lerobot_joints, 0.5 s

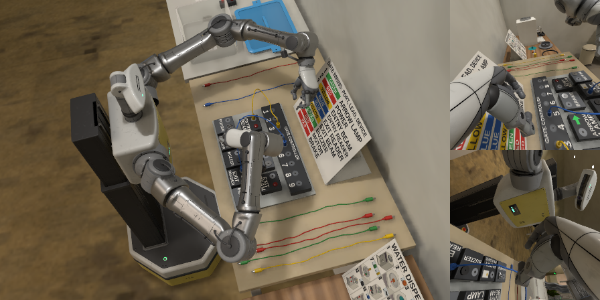R joints 59 73 -25 126 156 -78 -94, 391 -140 1056, 5 62 -78, -91 34 22, 17, tips 16 27 122, 17 74 123, 7 47 80, -11 43 71. L joints 99 34 -72 63 136 -75 -21, 669 -38 1046, -40 -9 -91, -22 98 0, 17, tips 16 -27 122, 18 -74 124, 6 -47 80, -11 -43 71. Torso joints 598. Base. Camera 315 -1079 2399, 2 56 -83, 97 -22 -13
{"right_j1.pos": 59.1, "right_j2.pos": 72.9, "right_j3.pos": -25.1, "right_j4.pos": 126.2, "right_j5.pos": 155.8, "right_j6.pos": -77.7, "right_j7.pos": -93.8, "right_grip.pos": 17, "right_thumb_x.pos": 15.9, "right_thumb_y.pos": 27.3, "right_thumb_z.pos": 122.2, "right_index_x.pos": 17.4, "right_index_y.pos": 74.1, "right_index_z.pos": 123.4, "right_middle_x.pos": 7.1, "right_middle_y.pos": 47.4, "right_middle_z.pos": 80.1, "right_ring_x.pos": -10.7, "right_ring_y.pos": 43.3, "right_ring_z.pos": 71.0, "left_j1.pos": 99.4, "left_j2.pos": 34.4, "left_j3.pos": -71.6, "left_j4.pos": 63.0, "left_j5.pos": 136.0, "left_j6.pos": -75.0, "left_j7.pos": -20.7, "left_grip.pos": 17, "left_thumb_x.pos": 15.8, "left_thumb_y.pos": -27.0, "left_thumb_z.pos": 122.1, "left_index_x.pos": 17.6, "left_index_y.pos": -74.5, "left_index_z.pos": 123.6, "left_middle_x.pos": 6.4, "left_middle_y.pos": -46.6, "left_middle_z.pos": 80.1, "left_ring_x.pos": -10.7, "left_ring_y.pos": -43.3, "left_ring_z.pos": 71.2, "t1.pos": 598.5, "forward.pos": 0.0, "left.pos": 0.0, "turn_left.pos": 0.0}

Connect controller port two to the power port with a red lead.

{"right_j1.pos": 76.1, "right_j2.pos": 58.7, "right_j3.pos": -42.2, "right_j4.pos": 128.2, "right_j5.pos": 143.8, "right_j6.pos": -61.1, "right_j7.pos": -64.1, "right_grip.pos": 16, "right_thumb_x.pos": 16.1, "right_thumb_y.pos": 27.2, "right_thumb_z.pos": 122.2, "right_index_x.pos": 17.3, "right_index_y.pos": 74.1, "right_index_z.pos": 123.4, "right_middle_x.pos": 7.1, "right_middle_y.pos": 47.4, "right_middle_z.pos": 80.3, "right_ring_x.pos": -10.7, "right_ring_y.pos": 43.2, "right_ring_z.pos": 71.0, "left_j1.pos": 98.0, "left_j2.pos": 44.8, "left_j3.pos": -71.5, "left_j4.pos": 68.5, "left_j5.pos": 130.4, "left_j6.pos": -73.3, "left_j7.pos": -32.2, "left_grip.pos": 17, "left_thumb_x.pos": 16.2, "left_thumb_y.pos": -26.9, "left_thumb_z.pos": 122.2, "left_index_x.pos": 17.8, "left_index_y.pos": -74.2, "left_index_z.pos": 123.6, "left_middle_x.pos": 6.2, "left_middle_y.pos": -46.8, "left_middle_z.pos": 79.6, "left_ring_x.pos": -10.8, "left_ring_y.pos": -44.1, "left_ring_z.pos": 70.8, "t1.pos": 600.9, "forward.pos": 0.0, "left.pos": 0.2, "turn_left.pos": 0.0}
